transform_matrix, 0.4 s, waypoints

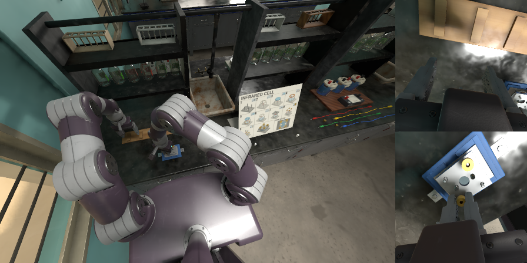R 360 85 55, 1 0 -100, -46 -89 0, 14. L 506 273 114, -1 0 -100, -1 -100 0, 75. Base. Camera 9 -15 783, 52 -13 -84, -24 -97 0
right matrix: 0.889 -0.457 0.005 0.360 -0.457 -0.889 -0.001 0.085 0.005 -0.001 -1.000 0.055; gripper: 0.014
left matrix: 1.000 -0.007 -0.006 0.506 -0.007 -1.000 0.000 0.273 -0.006 0.000 -1.000 0.114; gripper: 0.075
base: 0.000 0.000 0.000

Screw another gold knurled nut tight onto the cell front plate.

right matrix: 0.116 -0.993 0.007 0.360 -0.993 -0.116 0.005 0.085 -0.004 -0.007 -1.000 0.055; gripper: 0.010
left matrix: 1.000 -0.016 -0.011 0.506 -0.016 -1.000 0.006 0.274 -0.011 -0.006 -1.000 0.113
